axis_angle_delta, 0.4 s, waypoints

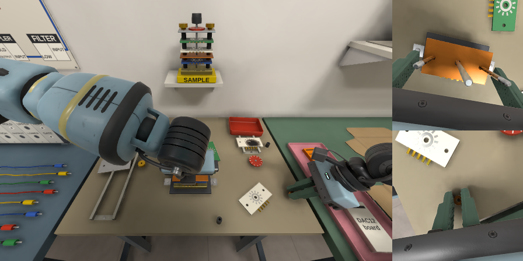R 399 -288 24, 11 47 -88, 97 -24 -1, 12. L 436 17 78, 34 0 -94, 1 -100 0, 110. Base. Head 0 43. Camera 218 0 441, 73 0 -68, 0 -100 0

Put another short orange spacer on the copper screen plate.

right position: 0.6 4.9 4.7; rotation: 0.00 -0.09 -1.00 6.2; gripper: 0.0
left position: 3.7 0.1 5.6; rotation: -0.11 -0.41 -0.91 9.4
head: 0.0 -0.1
